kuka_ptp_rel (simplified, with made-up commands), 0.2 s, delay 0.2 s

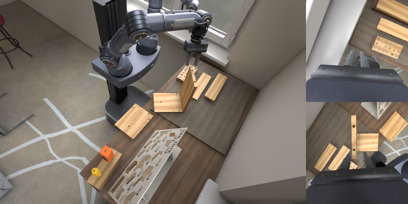R joints -24 40 31 76 -48 92 104, 464 12 334, 20 -22 -95, -71 -70 2, 38. L joints 27 -12 -3 131 -24 33 4, 310 386 215, 32 12 -94, 34 -94 0, 18. Torso joints 589. Base. Camera 653 -681 970, -26 47 -84, 79 60 9

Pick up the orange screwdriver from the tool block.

R: PTP_REL {A1 8.39, A2 -5.43, A3 1.93, A4 2.61, A5 2.83, A6 -1.37, A7 -18.28}
L: PTP_REL {A1 0.00, A2 0.04, A3 -0.04, A4 -0.03, A5 0.03, A6 -0.01, A7 -0.06}
